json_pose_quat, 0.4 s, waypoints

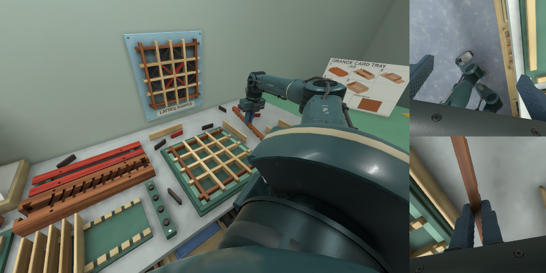R 337 -708 78, 0 0 -100, -53 -85 0, 11. L 309 387 146, 0 0 -100, 72 -69 0, 110. Base. Head -50 38. Camera 85 -66 493, 51 -60 -62, -77 -64 0
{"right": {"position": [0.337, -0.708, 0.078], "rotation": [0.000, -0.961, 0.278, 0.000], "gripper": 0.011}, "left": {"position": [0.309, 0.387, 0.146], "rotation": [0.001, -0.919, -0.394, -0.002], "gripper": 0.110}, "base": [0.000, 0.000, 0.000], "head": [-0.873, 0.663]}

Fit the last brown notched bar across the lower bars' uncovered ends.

{"right": {"position": [0.306, -0.580, 0.087], "rotation": [0.001, -0.986, 0.168, -0.003], "gripper": 0.000}, "left": {"position": [0.308, 0.387, 0.147]}}
